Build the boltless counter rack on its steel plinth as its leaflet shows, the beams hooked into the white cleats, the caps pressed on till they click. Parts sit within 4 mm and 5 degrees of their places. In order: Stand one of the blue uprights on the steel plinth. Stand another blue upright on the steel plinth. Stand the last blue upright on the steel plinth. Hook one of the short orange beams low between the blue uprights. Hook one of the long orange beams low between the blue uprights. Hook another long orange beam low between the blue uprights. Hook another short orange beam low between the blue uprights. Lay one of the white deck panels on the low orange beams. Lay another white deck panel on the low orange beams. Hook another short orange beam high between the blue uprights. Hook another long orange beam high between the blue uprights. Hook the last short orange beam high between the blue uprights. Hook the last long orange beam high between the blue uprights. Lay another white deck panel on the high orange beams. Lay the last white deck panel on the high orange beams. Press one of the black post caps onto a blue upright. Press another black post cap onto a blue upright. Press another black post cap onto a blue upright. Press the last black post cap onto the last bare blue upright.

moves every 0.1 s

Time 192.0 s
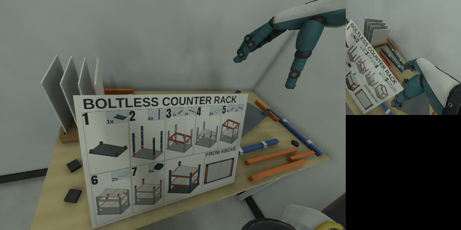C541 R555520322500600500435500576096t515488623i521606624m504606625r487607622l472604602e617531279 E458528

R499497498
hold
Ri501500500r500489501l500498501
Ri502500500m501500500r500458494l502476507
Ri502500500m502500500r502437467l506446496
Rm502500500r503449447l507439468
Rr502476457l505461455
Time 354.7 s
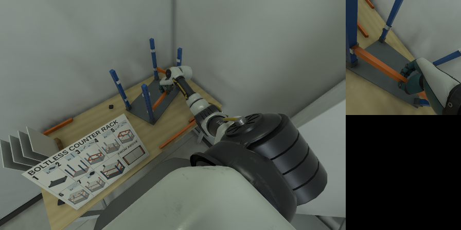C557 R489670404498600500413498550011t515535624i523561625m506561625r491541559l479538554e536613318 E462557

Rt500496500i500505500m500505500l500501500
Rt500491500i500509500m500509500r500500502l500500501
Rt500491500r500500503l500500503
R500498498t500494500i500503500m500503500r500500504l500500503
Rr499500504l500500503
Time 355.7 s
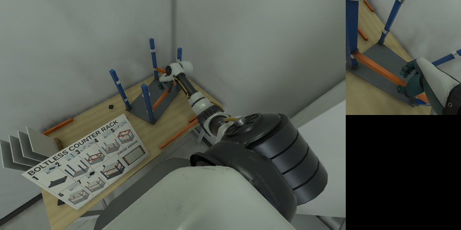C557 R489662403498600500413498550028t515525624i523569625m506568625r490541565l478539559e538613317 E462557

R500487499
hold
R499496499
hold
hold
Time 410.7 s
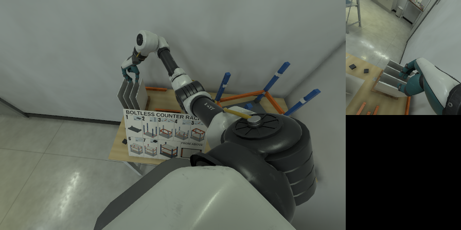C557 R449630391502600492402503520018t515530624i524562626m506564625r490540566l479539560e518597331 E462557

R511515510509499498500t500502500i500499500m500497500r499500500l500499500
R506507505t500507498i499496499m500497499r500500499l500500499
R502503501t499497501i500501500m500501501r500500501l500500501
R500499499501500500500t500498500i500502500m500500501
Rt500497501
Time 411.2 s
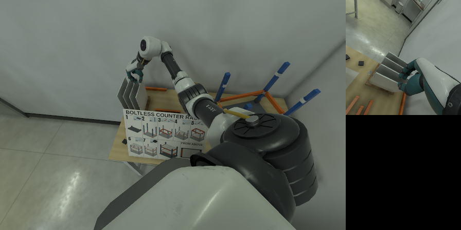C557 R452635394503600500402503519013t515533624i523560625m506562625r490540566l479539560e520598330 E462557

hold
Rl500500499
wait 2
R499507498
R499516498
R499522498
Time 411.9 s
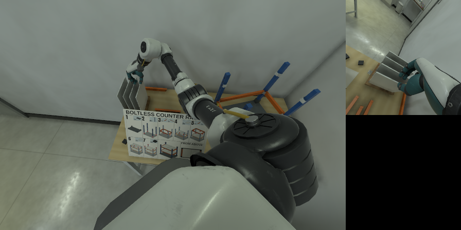C557 R452638394503600500402503519014t515532624i523562625m506561626r490540566l478539559e519599330 E462557

R499520499
R500517499
R500514498
R500511498
R500508498
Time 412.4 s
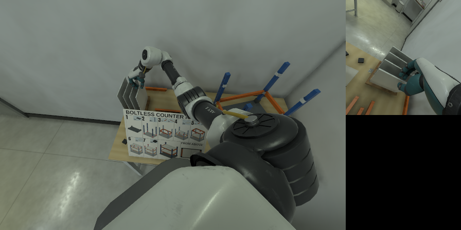C557 R452647394503600500402503519014t515532624i523562625m506561626r490540566l478539559e519600328 E462557

R500505499
R500502498
R499500498
hold
hold
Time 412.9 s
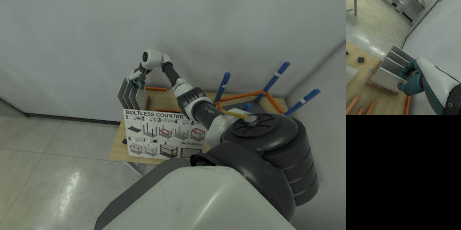C557 R452649394503600500402503519014t515532624i523562625m506561626r490540566l478539559e519601328 E462557

R500498499
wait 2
Rt500505500i500496500m500494500
hold
Ri500496500m500494499
Ri500495500m500499499
Rt500499500
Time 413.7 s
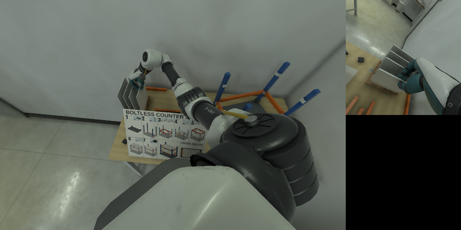C557 R452649394503600500402503519006t515535625i524557625m506556626r490540566l478539559e519600328 E462557

Ri500495500
Rt500502500i500499500
Rt501509498i499497499m500497499r500500498l501500499
Rr500500497l501500498
Rt500508498i499496499m500496499
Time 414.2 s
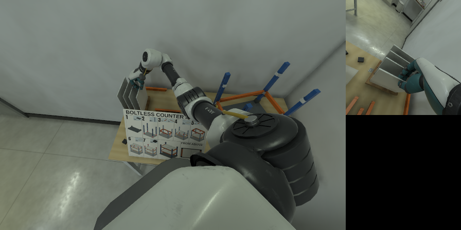C557 R452649394503600500402503519002t515537625i523553625m507556625r490540565l479539558e519600328 E462557

Rt500509498i500497499m499495499r500500498l500501498
Rt501510496m499495498r500501498
Rt501512496i499496499m499494498r500501498l500501498
Rt501513496i499496499l501497499
hold
Rt502513496
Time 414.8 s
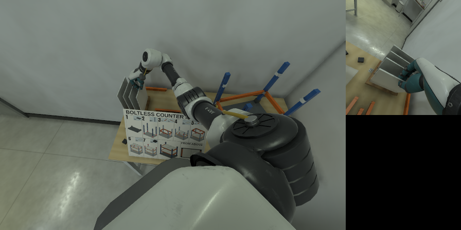C557 R452648395503600500402503519001t515537625i523552625m506555625r490541562l480537556e519600328 E462557

Rm500493497l501498501
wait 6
R500492498
R500484498
R500473499
R500468499
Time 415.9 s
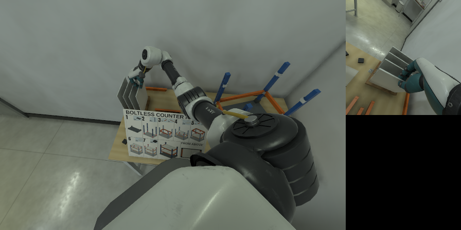C557 R452646394503600500402503519001t515537625i523552625m507555626r490541562l480536557e519600328 E462557

R500469498
R500476498
R500485499
R500491499
Ri499495498
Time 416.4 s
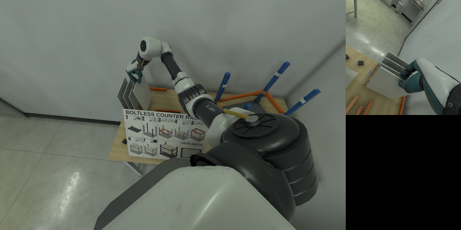C557 R452635394503600500402503519000t515538624i524553626m506553625r490541562l480536557e520598330 E462557

Rm500495498
Rm500496498
hold
hold
R512494498500496501500
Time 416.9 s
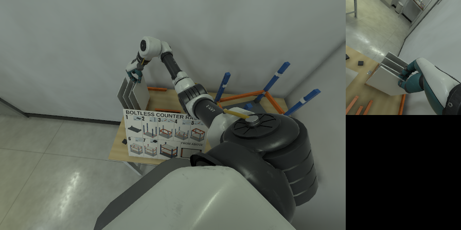C557 R452635394503600500402503519000t516538625i524553626m507553625r490541562l480536557e520598330 E462557

R526491498499492501500
R542488497499488501500
R551488496499485501500
R557491495500484500500
R559494495501484498500
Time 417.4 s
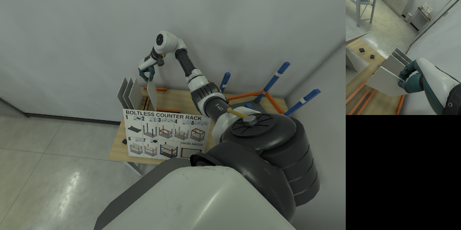C557 R471631393502600500400502500000t516538625i524553626m507554625r490541562l480536557e533598332 E462557

R559497494502485496500
R559497494503485495500
R560495493503484495500
R557492492503483495500
R552489492504481495500
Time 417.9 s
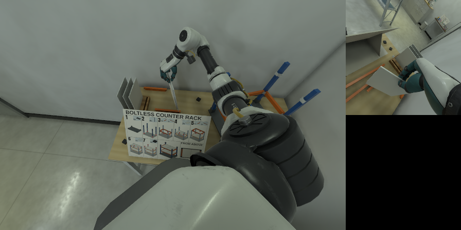C557 R500630391508600506404509474000t516538625i524553626m507553625r490541562l480536557e552595331 E462557

R545487492506481495500
R535485494508481496500
R526484496509481497500
R518484498509481498500
R512484499509482498500
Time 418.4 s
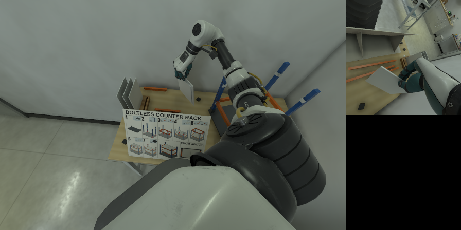C557 R516624390509597522417519447000t516538625i524553626m507554625r490541562l480536557e563590330 E462557

R507484501510482498500
R504484502511482498500
R503484502512483498500
R502484502512483498500
R501485501511482498500
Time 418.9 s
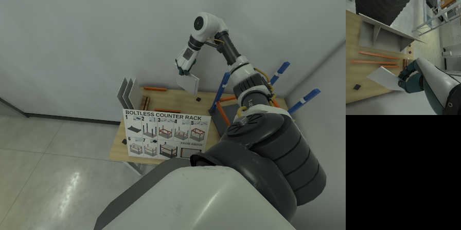C557 R518617392502591541436533430000t516538625i524553626m507554625r490541562l480536557e567587330 E462557

R501484501510482498500
R500484501510482497500
R500484501511482497500
R499484500511482497500
R500483499510482497500
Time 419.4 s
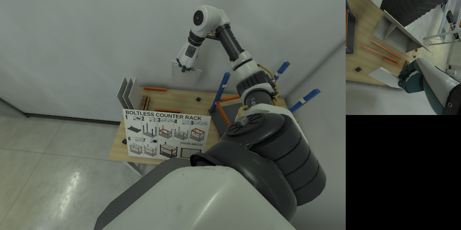C557 R518610394491583555461548422000t516538625i524553626m507554625r490541562l480536557e569584330 E462557

R499483498510482497500
R497482498510482497500
R495481497510482497500
R494479497510482497500
R492477496511482497500
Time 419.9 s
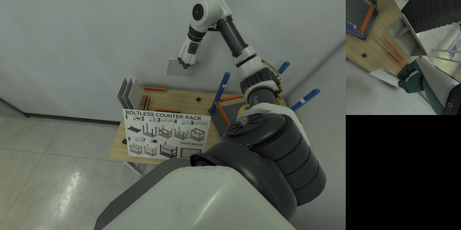C557 R516602394477574563488562423000t516538625i524553626m507554625r490541562l480536557e571582330 E462557

R491475495511482498500
R489474494512482498500
R489473493512483498500
R488473492512483497500
R487472491512483497500
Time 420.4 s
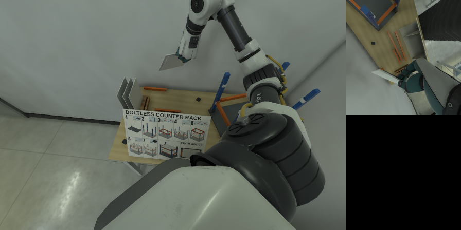C557 R511592392462564567509575434001t515538625i524553626m507554625r490541562l480536557e572579331 E462557

R487472489512483497500
R487471488512483497500
R487471487512483497500
R488472487512483496500
R489475486512484496500
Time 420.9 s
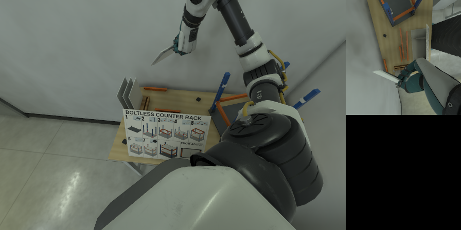C557 R504577387445553565532585458001t515538625i524553626m507554625r490541562l480536557e571576333 E462557

R490477487511486497500
R492482489509490498500
R494486491507493498500
R497492495504496499500
R498495497
